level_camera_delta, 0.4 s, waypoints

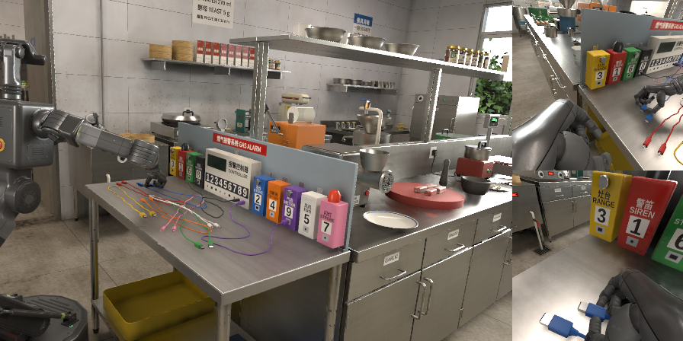R -486 530 1899, -41 87 29, 58 0 82, 4, tips 18 32 106, 18 59 108, 7 44 73, -10 40 65, -21 40 59. L -722 392 2062, 27 74 -61, -91 0 -41, 13, tips 15 -27 124, 15 -66 125, 6 -44 74, -10 -41 66, -21 -39 59. Base. Camera 526, 1 21 98, 100 -6 0

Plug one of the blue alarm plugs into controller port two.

R500503499500500500496t502524486i505478485m500500495r500500496l501501496 L501500500500500501501t500500499i500499500m500500500r500500500l501500500 B500500500
